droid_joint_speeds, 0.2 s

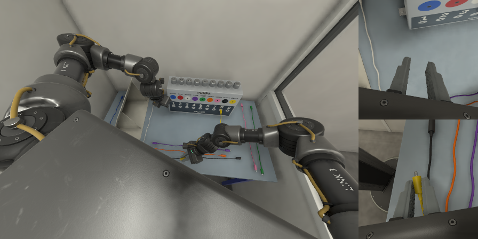R joints 69 -1 -123 93 -32 0 -133, 274 92 906, -38 42 -82, 74 67 0, 13. L joints 82 53 -101 126 -72 -34 -20, 465 320 1050, 35 1 -94, 0 -100 -1, 25. Torso joints 930. Base. Head 28 58. Camera 111 34 1611, 46 25 -85, 47 -88 0

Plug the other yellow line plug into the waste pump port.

[0.16, 0.50, 0.31, 0.37, 0.03, -0.43, 0.75, 0.94, -0.01, 0.03, 0.00, -0.01, 0.03, 0.00, -0.05, 0.77, 0.000, 0.000, 0.000, 0.00, 0.00, 0.00]
